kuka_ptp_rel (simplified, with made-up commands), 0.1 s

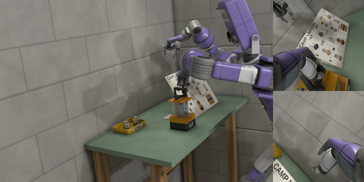R joints 113 79 -35 119 -115 98 -136, 465 -394 381, 32 -11 -94, 89 -30 34, 28, tips 16 17 124, 15 77 126, 6 44 74, -10 40 66. L joints 135 13 -89 109 81 -59 26, 418 -151 199, 17 5 -98, -28 96 1, 13, tips 16 -27 124, 16 -66 125, 7 -44 68, -10 -40 60. Torso joints 388. Base. Camera 588 1597 643, 5 -97 -23, -99 -3 -11

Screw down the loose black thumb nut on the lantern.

R: GRIP(28.0)
L: PTP_REL {A1 1.67, A2 -3.00, A3 -0.71, A4 -0.20, A5 -2.43, A6 -5.98, A7 12.77}
L: GRIP(16.5)
